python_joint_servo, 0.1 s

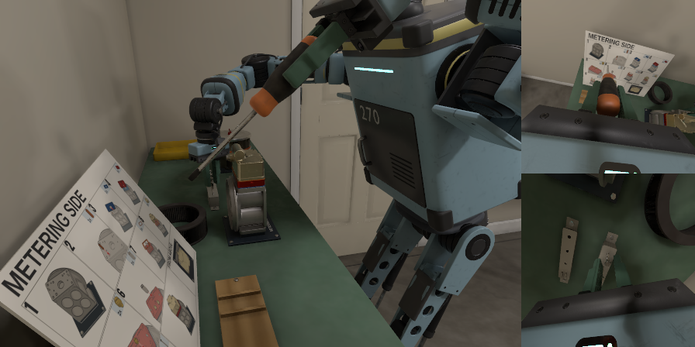R joints 108 34 -107 91 -89 73 -67, 517 -189 920, 0 0 -100, 84 54 0, 21. L joints 136 80 -84 129 -100 83 50, 443 363 1253, 73 0 -68, 0 -100 0, 29. Torso joints 476. Base. Camera 556 735 1276, -19 -92 -35, -98 21 -3
right.servo_j([1.891, 0.601, -1.874, 1.581, -1.550, 1.281, -1.162])
right.gripper.move(0.021)
left.servo_j([2.382, 1.402, -1.470, 2.258, -1.742, 1.449, 0.869])
left.gripper.move(0.029)
torso.move(0.476)
base.move(0.000, 0.000, 0.000)

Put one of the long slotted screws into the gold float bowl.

right.gripper.move(0.000)
left.gripper.move(0.011)
